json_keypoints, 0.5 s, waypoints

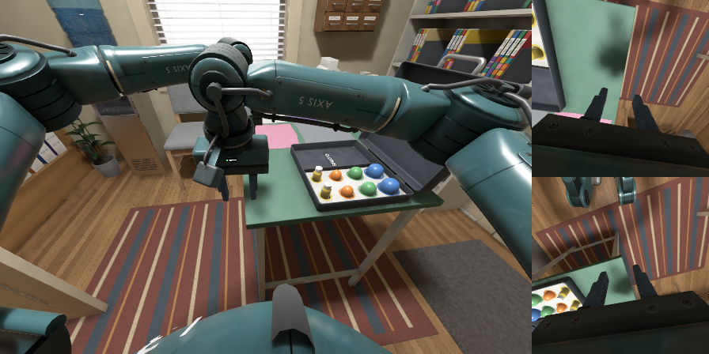R 360 85 163, 9 2 -100, -16 99 0, 44. L 547 116 162, 10 2 -99, -16 99 0, 44. Base. Head 6 40. Camera 114 8 419, 76 8 -65, 10 -100 0
{"right": {"points": [348.8, 83.4, 283.0, 364.9, 53.7, 163.5, 354.6, 116.7, 163.5]}, "left": {"points": [534.9, 114.3, 281.3, 542.2, 148.1, 161.9, 552.7, 84.5, 161.9]}, "base": [0.0, 0.0, 0.000], "head": [0.098, 0.701]}

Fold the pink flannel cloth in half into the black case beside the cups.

{"right": {"points": [348.7, 83.7, 283.0, 364.8, 54.0, 163.5, 354.5, 116.9, 163.5]}, "left": {"points": [534.6, 114.8, 281.5, 541.9, 148.6, 162.1, 552.3, 85.0, 162.2]}, "base": [-1.9, 51.4, -0.103]}
